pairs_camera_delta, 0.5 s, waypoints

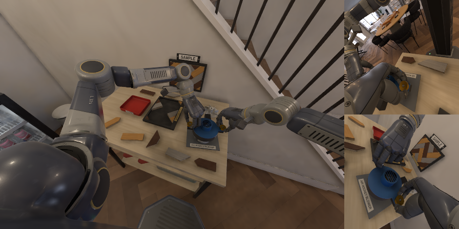R 243 59 546, 0 67 74, -45 -66 60, 22, tips 16 28 124, 23 65 126, 6 64 125, -10 43 56, -22 42 51. L 88 43 560, 0 68 74, -57 -60 56, 22, tips 14 -28 124, 24 -65 125, 6 -64 126, -10 -42 56, -22 -42 51. Base. Head 20 47. Camera 555, 0 -68 -73

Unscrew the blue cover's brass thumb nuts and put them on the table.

R: position x=+0 y=-1 z=+0 rotation rx=-0.1 ry=+0.1 rz=+0.0 grip=-14 thumb thumb_x=-1 thumb_y=+12 thumb_z=-3 index index_x=-1 index_y=-8 index_z=-2 middle middle_x=+1 middle_y=-3 middle_z=-1 ring ring_x=+0 ring_y=+0 ring_z=+0 little little_x=+0 little_y=+0 little_z=+0 | L: position x=-1 y=+0 z=+0 rotation rx=+0.0 ry=+0.1 rz=+0.2 grip=-15 thumb thumb_x=+3 thumb_y=-14 thumb_z=-4 index index_x=-2 index_y=+6 index_z=-2 middle middle_x=+0 middle_y=+8 middle_z=-3 ring ring_x=+0 ring_y=-1 ring_z=-1 little little_x=+1 little_y=+1 little_z=+1 | base forward=+0 left=+0 turn_left=+0.0 | head pan=-0.1 tilt=+0.0
